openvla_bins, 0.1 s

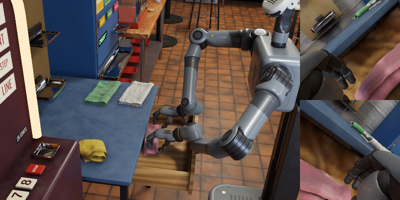R 48 127 1898, -40 72 57, -83 -54 10, 32, tips 16 23 123, 26 71 125, 6 71 125, -15 71 121. L 27 220 1713, -41 74 54, 85 52 -8, 32, tips 17 -23 124, 26 -71 124, 6 -71 124, -15 -71 121. Base. Camera 1705, 3 -88 -48

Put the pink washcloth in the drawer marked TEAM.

128 129 129 128 128 128 86 128 128 128 128 128 128 128 128 128 128 128 128 130 130 129 128 129 128 85 128 128 128 128 128 128 128 128 128 128 128 128 128 128 128
